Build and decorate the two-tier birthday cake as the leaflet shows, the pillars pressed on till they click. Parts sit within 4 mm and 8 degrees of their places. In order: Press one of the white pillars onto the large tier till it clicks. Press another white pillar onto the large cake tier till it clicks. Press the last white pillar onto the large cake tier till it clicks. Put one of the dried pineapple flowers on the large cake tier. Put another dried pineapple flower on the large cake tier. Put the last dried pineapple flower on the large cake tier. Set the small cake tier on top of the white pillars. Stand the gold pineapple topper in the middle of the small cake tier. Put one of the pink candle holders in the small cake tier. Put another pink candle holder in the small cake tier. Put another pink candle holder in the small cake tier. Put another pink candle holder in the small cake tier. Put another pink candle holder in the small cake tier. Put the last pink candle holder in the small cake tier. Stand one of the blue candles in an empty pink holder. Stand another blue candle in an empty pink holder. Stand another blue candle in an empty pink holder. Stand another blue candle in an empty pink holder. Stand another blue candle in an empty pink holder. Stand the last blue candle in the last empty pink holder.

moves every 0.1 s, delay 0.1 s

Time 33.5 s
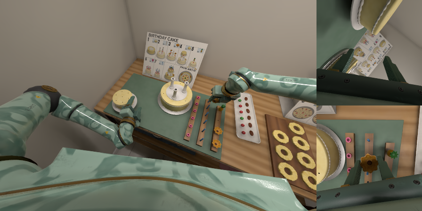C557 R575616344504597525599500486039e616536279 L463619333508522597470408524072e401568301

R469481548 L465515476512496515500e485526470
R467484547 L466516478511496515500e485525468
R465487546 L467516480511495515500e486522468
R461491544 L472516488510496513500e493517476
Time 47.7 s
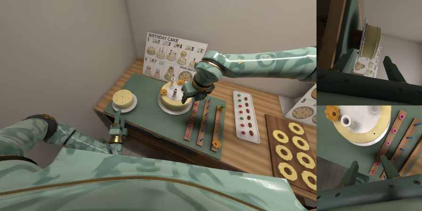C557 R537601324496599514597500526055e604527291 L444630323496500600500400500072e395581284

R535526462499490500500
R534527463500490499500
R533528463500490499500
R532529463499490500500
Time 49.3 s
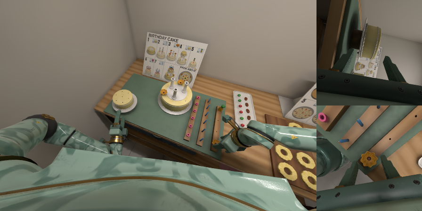C557 R573632284491599511579500561055e631539252 L444629323496500600500400500072e395581285

R498517500
R499507500
hold
R500500500
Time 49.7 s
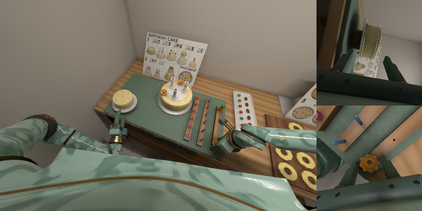C557 R572638284491599511579500561055e630541254 L444630323496500600500400500072e395581284

R500500500500500500497
hold
R500500499500500500497
hold
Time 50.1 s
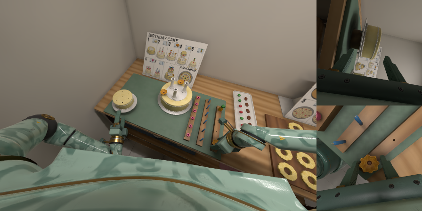C557 R572638284491599511579500561052e630541254 L444630323496500600500400500072e395581284

R500499500500500500497
R500499500
R500500500500500500497
hold
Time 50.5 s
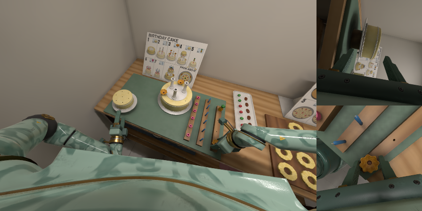C557 R572638284491599511579500561043e630541254 L444630323496500600500400500072e395581284

R500500500500500500497
hold
R500497500
R500487500
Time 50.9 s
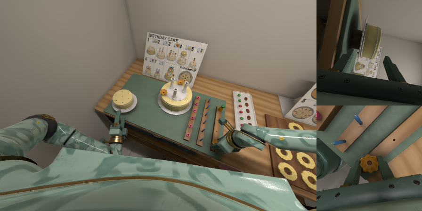C557 R572638284491599511579500561041e630541254 L444630323496500600500400500072e395581284

R499475501
R493469511500501500497
R487469523500503500496
R480472535500505500500
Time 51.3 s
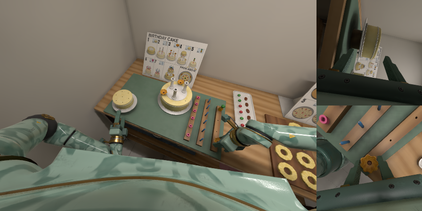C557 R571630285491599511580500560039e631538253 L444629323496500600500400500072e395581285

R476476542500506500500
R474480545500506500500
R474482546500506500496
R473484546500505500509
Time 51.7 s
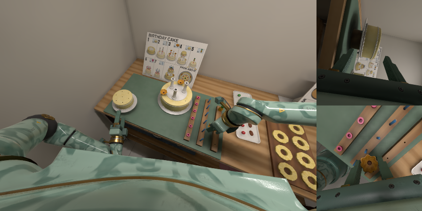C557 R562620301492599512584500554038e625534267 L444630323496500600500400500072e395581284

R473486546500505500500
R473488548500506501500
R474492547501506501500
R473496548501506500500
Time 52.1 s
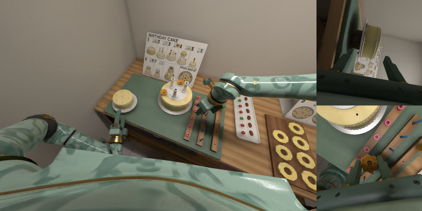C557 R552614321494599511588500547039e613532282 L444630323496500600500400500072e395581284

R474499546501505500500
R478503538501504500500
R484505528501503501500
R492504514501502500500
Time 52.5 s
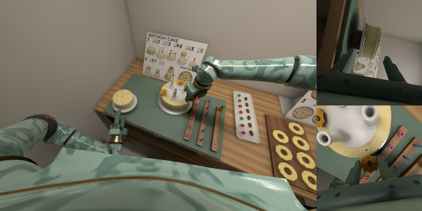C557 R541614340495599512592500540039e599533294 L444630323496500600500400500072e395581284

R498501505
hold
hold
R500504497
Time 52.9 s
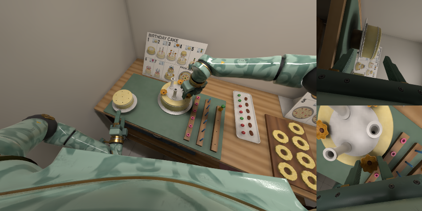C557 R539615344495599513592500538039e595535296 L444630323496500600500400500072e395581284

R500507496
R500509497
R500510499
R500513500
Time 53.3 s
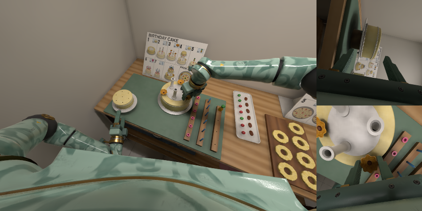C557 R539617343495599513592500539039e595536296 L444630323496500600500400500072e395581284

R500514500
R500510499
hold
hold
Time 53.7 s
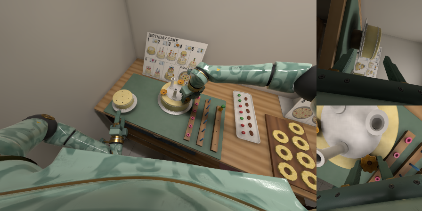C557 R539622343495599513592500539039e594539296 L444630323496500600500400500072e395581284

hold
R500500500500500500512 L499500510
L498501520
L498501528
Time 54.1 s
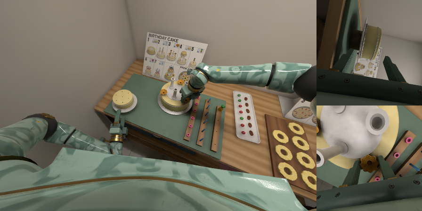C557 R539622343495599513592500539051e594539296 L444630326496499600500400499072e395580285

L499501530
R500499499 L499500528
R501497499 L499500523e505492513
R501485499500501500500 L499499514e504494510
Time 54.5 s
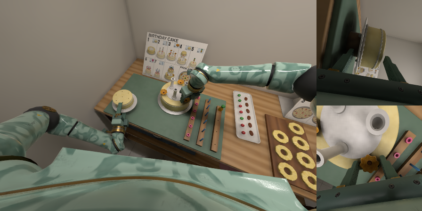C557 R539622343495599513592500539051e594539296 L443630337496499600500400499072e397577290

R505475499501502500500 L500499507499500500497
R523477497502507501500
R544489495502512501500 L500500499500500500497
R557501493503515501500
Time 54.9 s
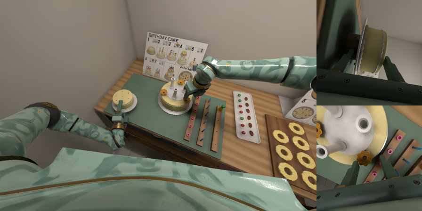C557 R545614342495599515595500532051e599534294 L443630340496500600500400500066e398575293

R559507493503516500497 L501499500500500500497
R559511493504516500500 L500499500
R558511493504516500497 L499500499500500500497
R559512492503516500500 L500500499
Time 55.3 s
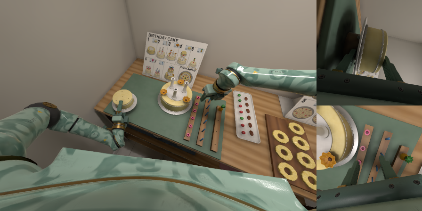C557 R569617339498598521600500510045e614535281 L443630340496500600500400500060e398575293

R557512493503515500497 L500500499500499500497
R549510494503513500500
R536507495503509500500 L500500500500500500497
R520503498502505500500 L500500500
